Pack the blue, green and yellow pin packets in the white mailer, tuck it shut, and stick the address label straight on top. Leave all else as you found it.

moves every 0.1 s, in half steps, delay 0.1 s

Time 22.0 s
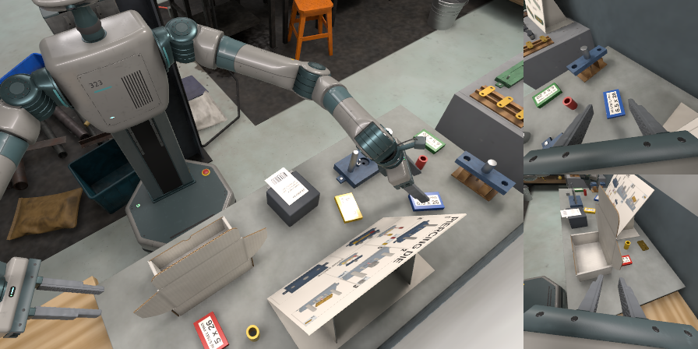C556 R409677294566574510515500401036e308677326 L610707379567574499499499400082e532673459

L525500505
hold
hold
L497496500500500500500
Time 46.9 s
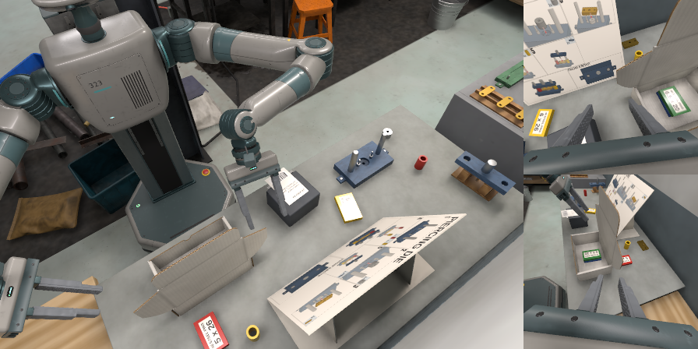C556 R408676294566574510515500401036e307677326 L500697351522583448408501462083e532648453

L624504548506506502500e523502589
L622506546507508501500
L624508545509508502500
L624512545507508504500
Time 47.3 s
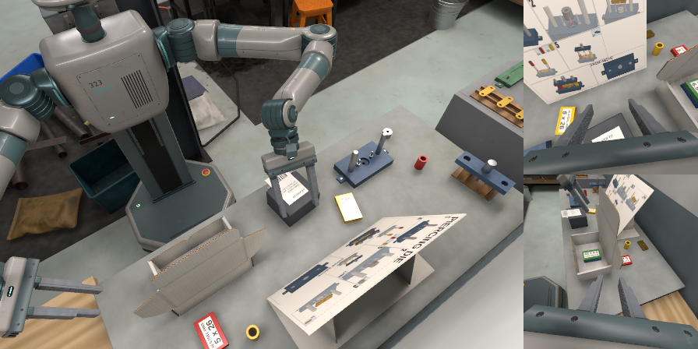C556 R408676294566574510515500401036e307677326 L521698359518585451406501466083e537648470

L622518546507508504500
L620524550507510504500
L614528553509510502500
L599530553509508502500
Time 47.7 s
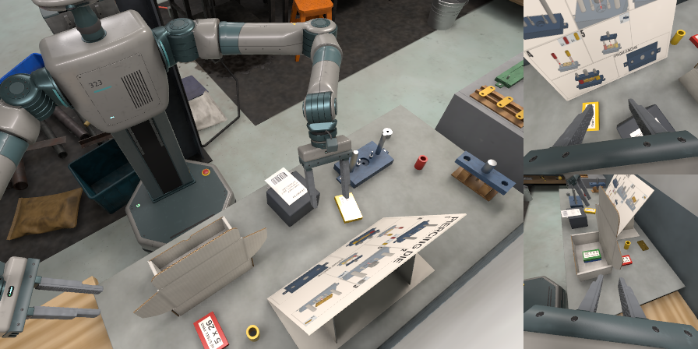C556 R408676294566574510515500401036e307677326 L543702367513588455404500472083e538651481

L581530549509508502500e504506524
L558522537
L536512525504504501500
L515506513
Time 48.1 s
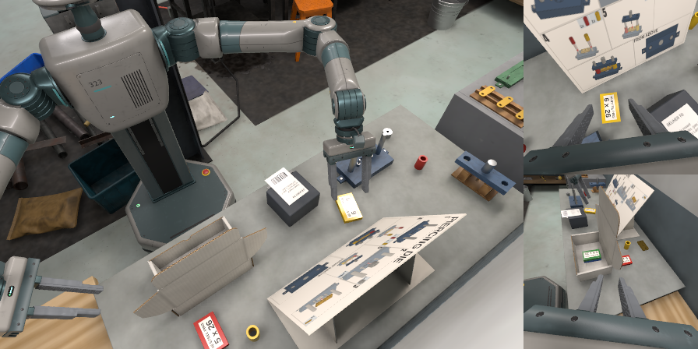C556 R408676294566574510515500401036e307677326 L557707374510590458403500476083e539652487

hold
hold
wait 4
L496498499
hold
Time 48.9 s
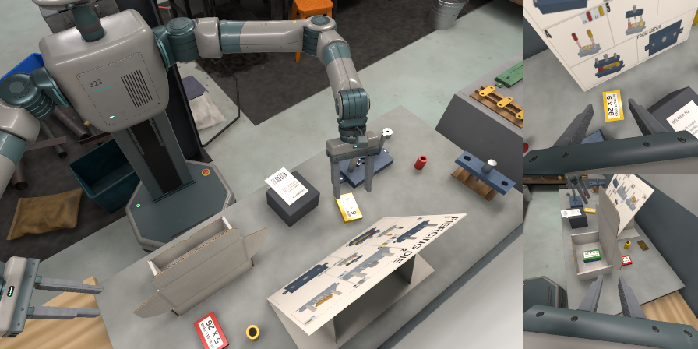C556 R408676294566574510515500401036e307677326 L558708375510591459403500477083e539652487

hold
hold
L495520496
L496544489
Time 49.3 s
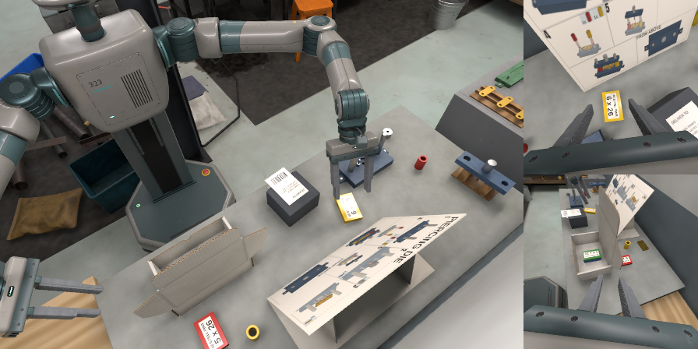C556 R408676294566574510515500401036e307677326 L558708375510591459403500477083e539652487

L497564485500502500500
L498570483
L500564484498502499500
L499554489
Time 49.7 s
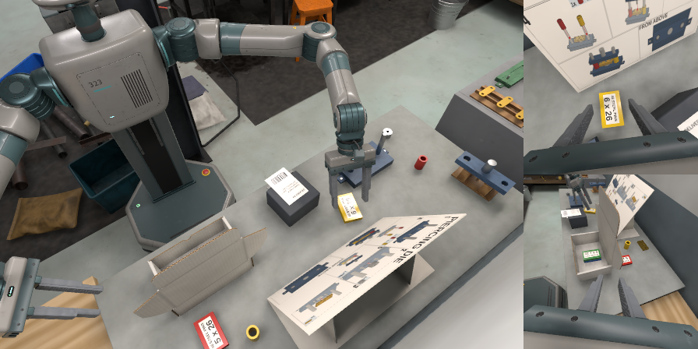C556 R408676294566574510515500401036e307677326 L558719372509591459403500477083e539656485

L499536494
L500520497
hold
hold
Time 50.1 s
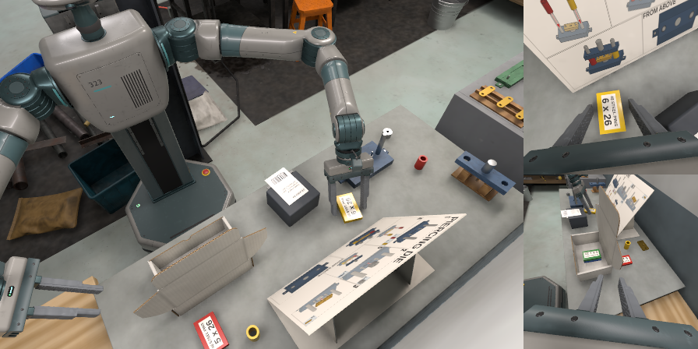C556 R408676294566574510515500401036e307677326 L558725371509591459402500478083e538659483

hold
L499496502500500500464
hold
hold
hold
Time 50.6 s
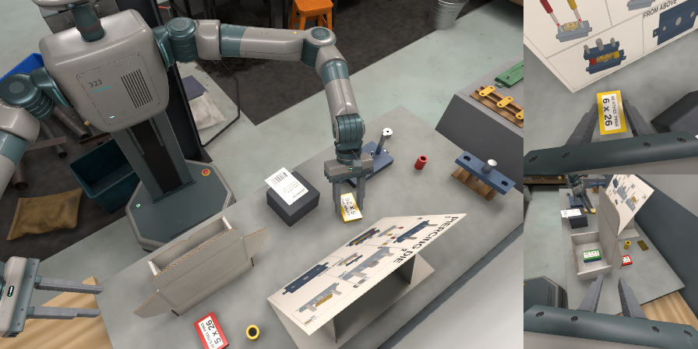C556 R408676294566574510515500401036e307677326 L558725371509591459402500478055e538659483

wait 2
L491472498500502500500
L484442494500504500500
L472404490500506500500e501460486
L462382489500506500500
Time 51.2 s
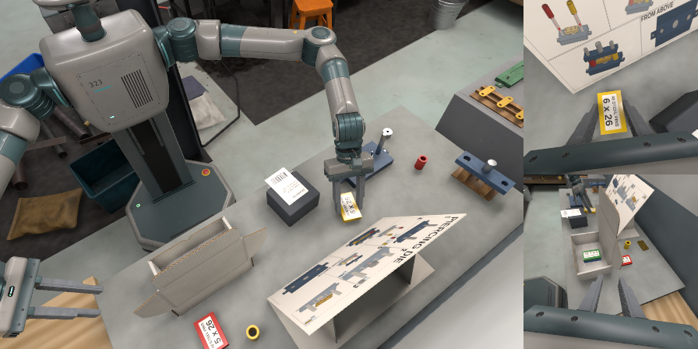C556 R409676294566574510515500401036e307677326 L557722370509591459402500479056e538658483

L443380487
L426394486
L403424480500498500500
L387450477500496500500
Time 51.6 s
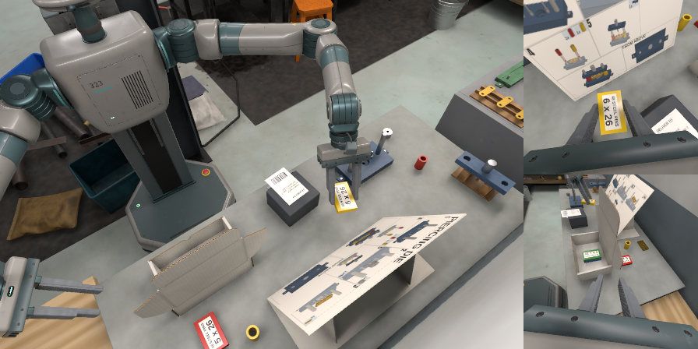C556 R408676294566574510515500401036e307677326 L549703368508591458402500481056e538650481

L374476474500492500500
L368488472500490500500e492486444
L366496470500488500500e488486430
L366498470500488500500e484486422
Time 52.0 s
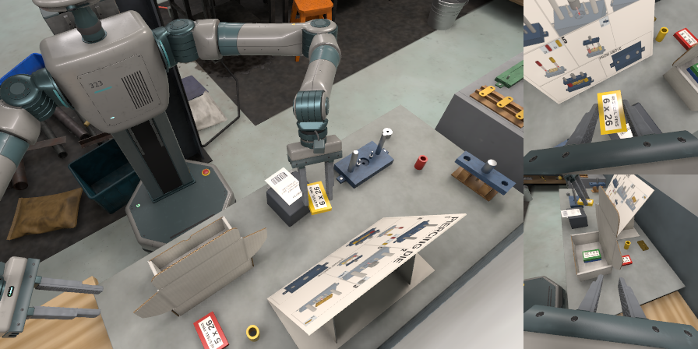C556 R408676294566574510515500401036e307677326 L528697363510590459403500477056e538647474

L368498469499486502500e479492413
L369496467499486502500e472486405
L370494463499486502500
L371494458500486500500
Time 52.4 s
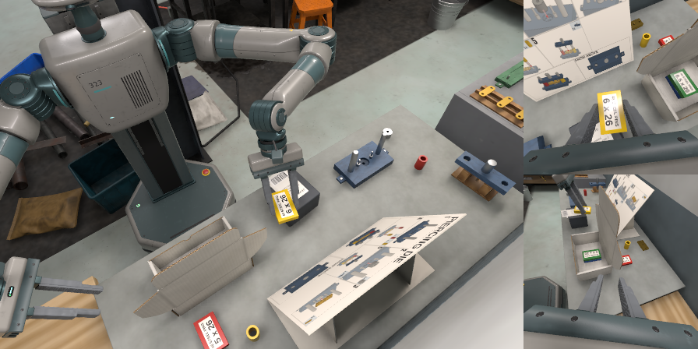C556 R408676294566574510515500401036e307677326 L506697357514590459405500469056e534645460

L373496453502486501500
L377498445500486500500
L382500439499486502500
L386502434499488502500e422494378
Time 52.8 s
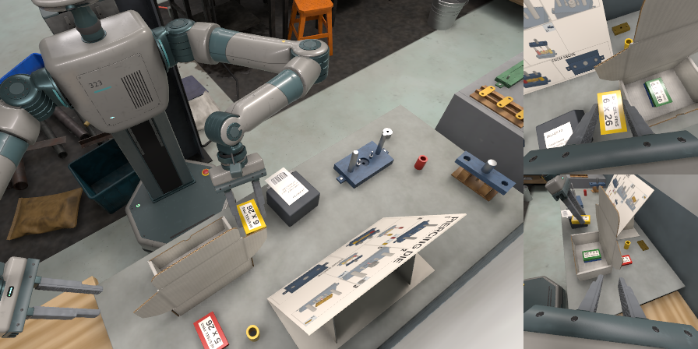C556 R408676294566574510515500401036e307677326 L484697349517591461408500461056e526642440

L390506430499488502500e415496383
L392512427500488500500e410496389
L403516433498488499500
L419516441498490499500
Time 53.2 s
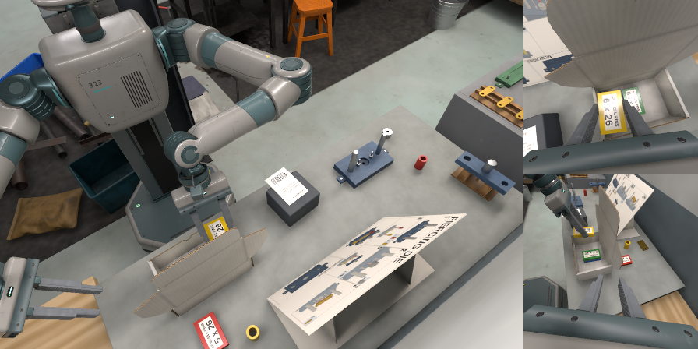C556 R408676294566574510515500401036e307677326 L464699336519591463412500453056e512641420

L443512459497494500500
L466508475
L485502490
hold
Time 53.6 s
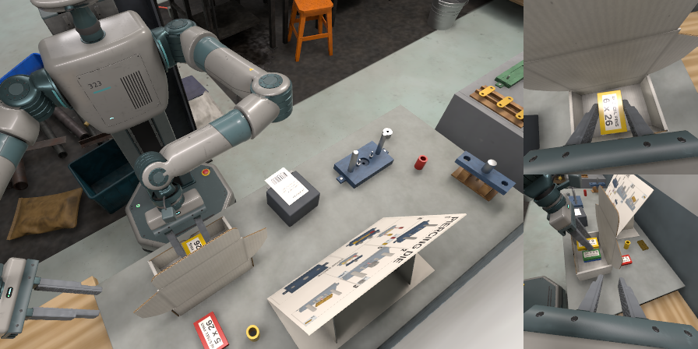C556 R408676294566574510515500401036e307677326 L453702327522591464414500449056e501642409

hold
L499496502500498500500
hold
L500496503
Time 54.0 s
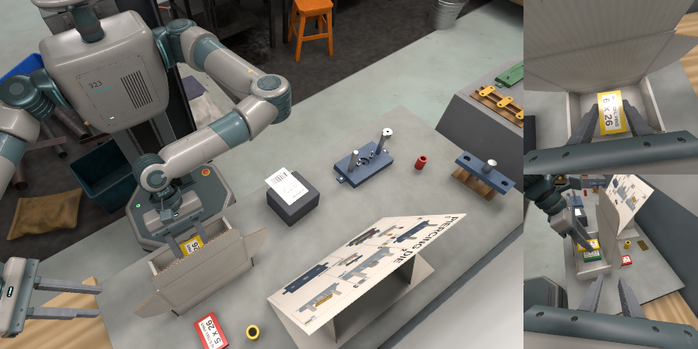C556 R408676294566574510515500401036e307677326 L452702327521591463414500449056e501643408

L502498504
L504514501
L505532497
L508550494
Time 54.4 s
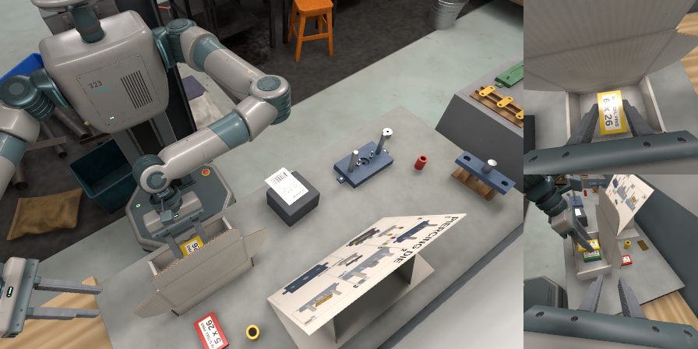C556 R408676294566574510515500401036e307677326 L452704326522591464414500449056e500643408

L508558491
L507556495500498500500
L504544498
L500528503
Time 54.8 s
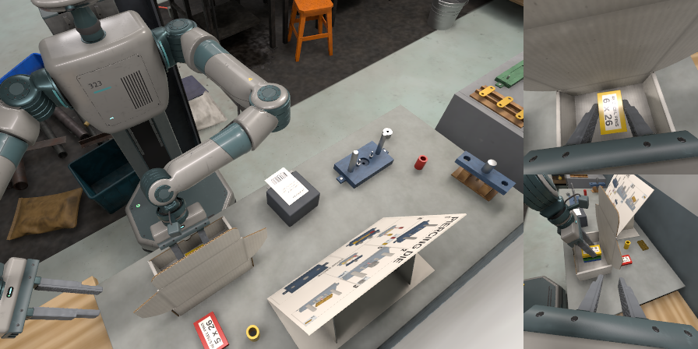C556 R408676294566574510515500401036e307677326 L453714324522591464415500448056e500649407

L500514503500500500516
hold
hold
hold
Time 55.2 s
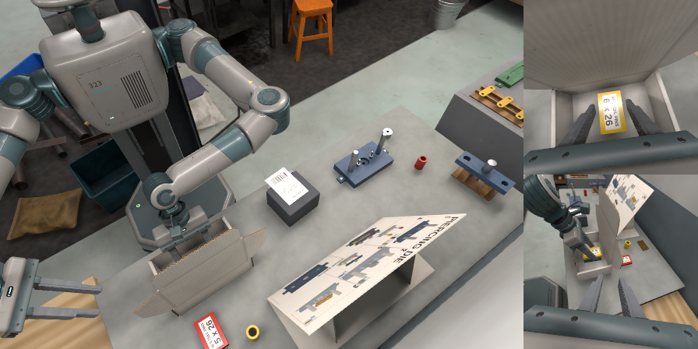C556 R408676294566574510515500401036e307677326 L453717324522591464415500448072e500652407

L500500503
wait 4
L502498504
L503498505
hold
hold
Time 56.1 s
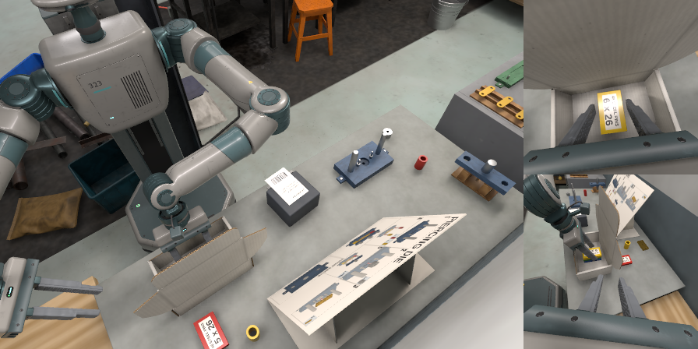C556 R408676294566574510515500401036e307677326 L453717325522591464415500448072e500652407

hold
R514492499495490509500 L510478510497512500500
R526486493493482518500 L522458518496526499500
R539480491490474525500 L534440525494538501500
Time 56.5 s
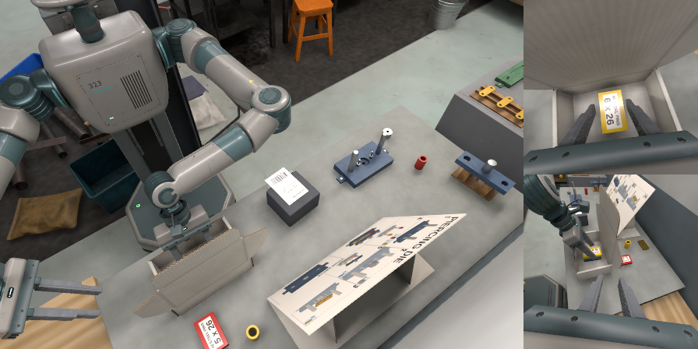C556 R409676293564576511518500402036e308676326 L454715325521591463413500451072e501652408

R545480490488474527500e594422477 L540434530494542501464
R543480489487472528500e586410483 L541430532495544503500
R541480487487472528500e587402489 L542430534496544502500
R540484489487472528500e589404493 L544430534496546502500
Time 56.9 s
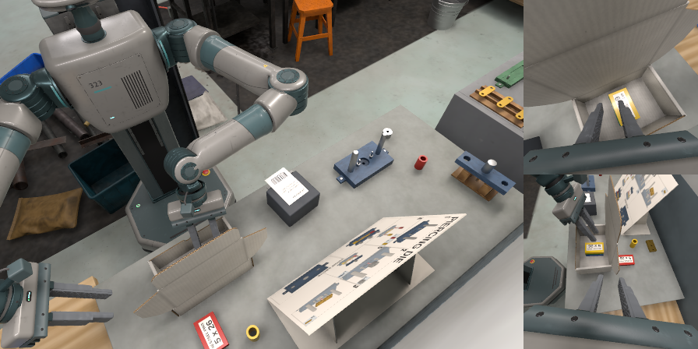C556 R417673291549586516535498406036e323664322 L461704330510589456403498474036e512647419

R543488492488474527500 L545432537494546501500
R539498496488474527500e587420507 L548436539493546502500
R536502501490476525500e578428512 L549434541493546502500
R526504503491482521500e559442513 L549434541495546503500
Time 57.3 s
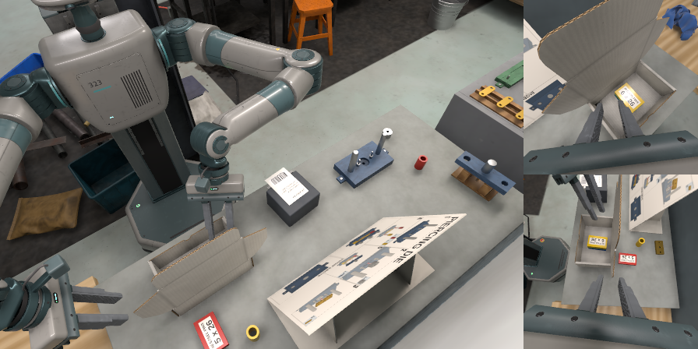C556 R424672289531593517550499413036e338649322 L469693336497588452400497502036e522643433

R516502506493488512500e539464509 L549434541496544502500
R507502504495494506500 L549436538496544502500
L552438535494546501500
L555440530494546501500
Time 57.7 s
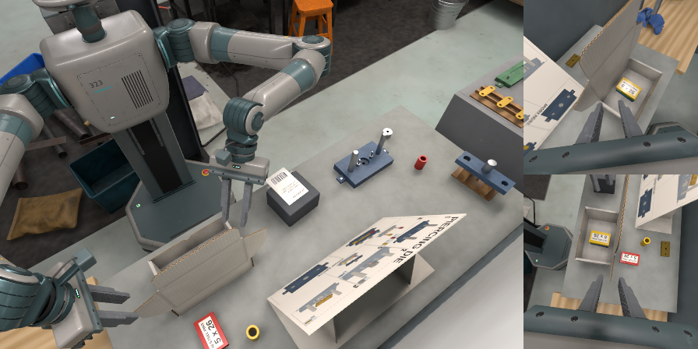C556 R427673290523596516556500417036e345641323 L478682343483586452404497529036e529641446

L559446526494546501500
L563458515494546501500
L567470506494546501500
L567488491494546501500
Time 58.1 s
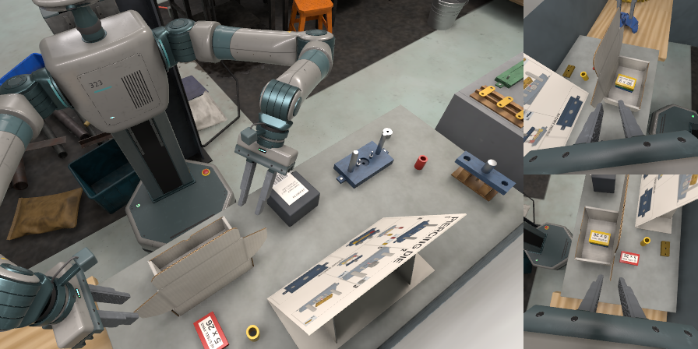C556 R427673290523596515556500417036e346640323 L489673347469584456416498554036e532642454

L563504480494544501500
L548524470494544501500
L531536469494540501500
L514536473496532502500
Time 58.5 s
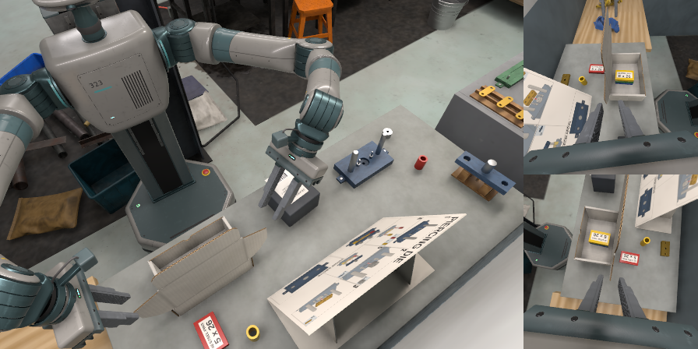C556 R427673290523596515556500417036e346640323 L499675343457583463433499575036e531645450

L504526483497522500500
L498512493
hold
hold
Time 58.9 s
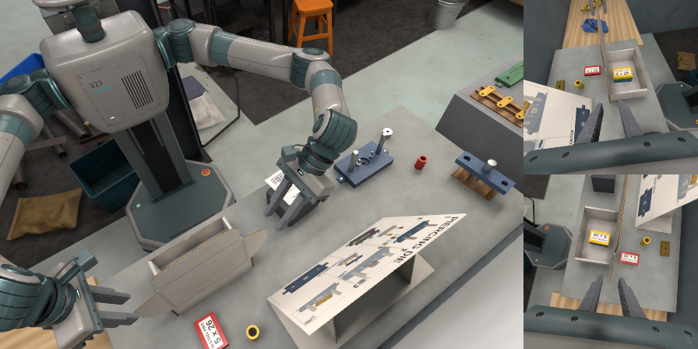C556 R427673290523596515556500417036e346640323 L500679340452582468444499583036e528648443

L499500502
hold
hold
hold
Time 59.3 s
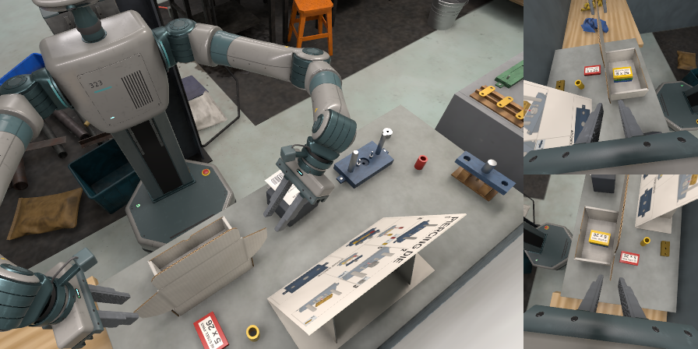C556 R427673290523596515556500417036e346640323 L500680340452582468443500582036e528649443

L496496502
L496496499
hold
L497498500
hold
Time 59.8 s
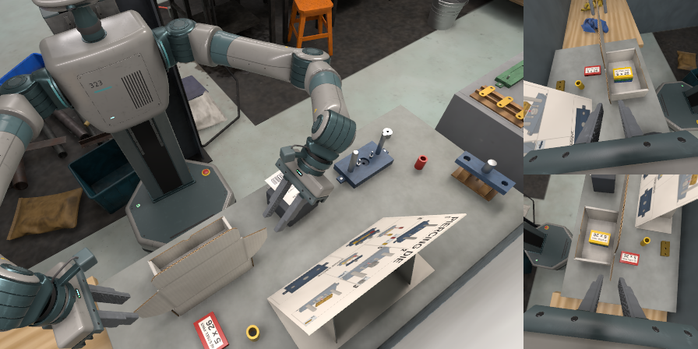C556 R427673290523596515556500417036e346640323 L500679339452582468443500582036e528648443

hold
R501514506e503504500 L491512495
R505532507e498504499 L482526488500502500500
R508548509 L473540483
R510554510 L471546481
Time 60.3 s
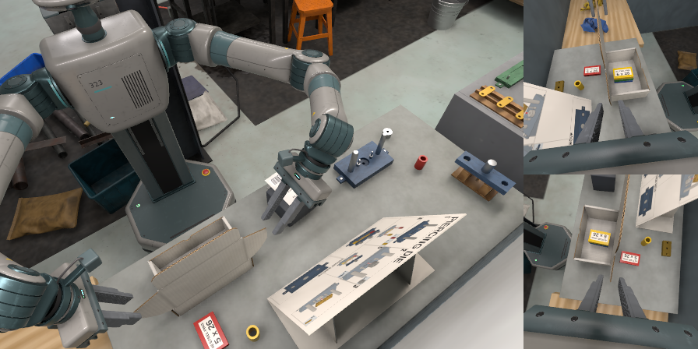C556 R428676290522596515556500417036e345641323 L499682338452582468444500583036e528649442

R510552510 L471544484
R510544510 L475536487
R506528508 L484524492
R503514505 L491512495
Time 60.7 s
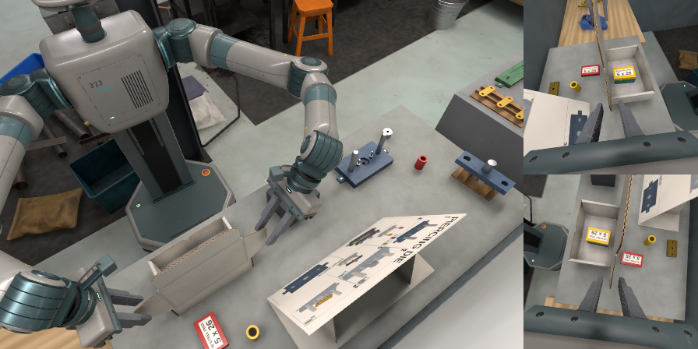C556 R429685292522596515556500417036e344645322 L494690335452582468444499583036e526653440

hold
hold
hold
R497498503500502500464 L497498503498500499464
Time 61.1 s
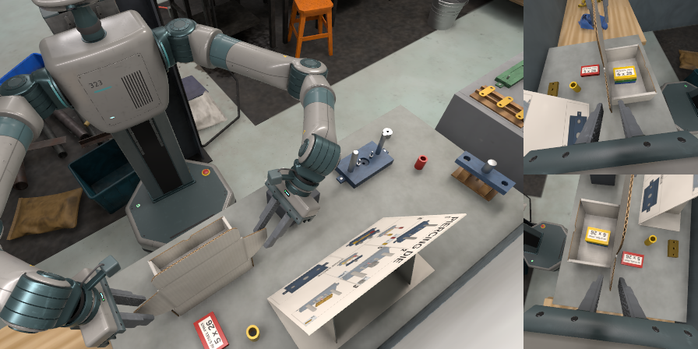C556 R430687292523596515556500417036e344646322 L494691334452582468444500583036e526654439

hold
hold
hold
hold
hold
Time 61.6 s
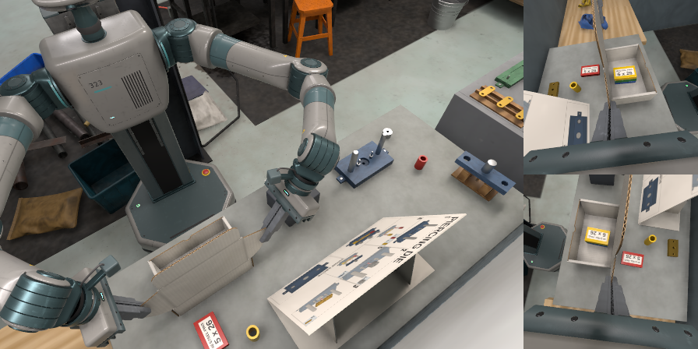C556 R430687292523596515555500417002e343646322 L493691334453582468444500583002e526654440

R496498505500506500500 L496498505500492500500
R494498508500516500500 L494498508500484500500
R493498512500528500500 L491498511500472500500e516492531
R492498516500538500500 L487498515502462501500
R490498518500544500500 L484498516502456501500
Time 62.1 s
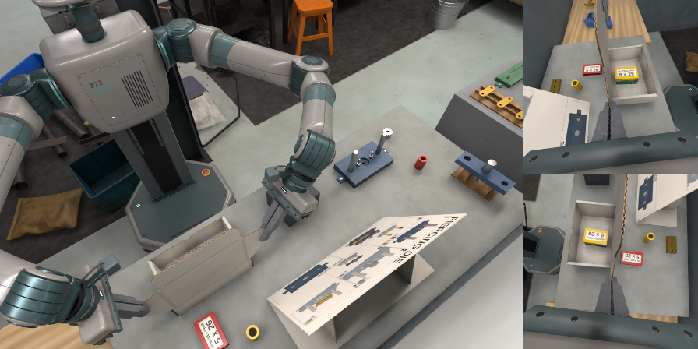C556 R429687293524596513549500413002e341647322 L493691335456582464437501578002e528654443

R492498519502546501500 L482498516502454501500
R493498521502548501500 L482496516502454501500
R495498519502548501500 L480496515502454501500
R496498520500548500500 L479498513502454501500
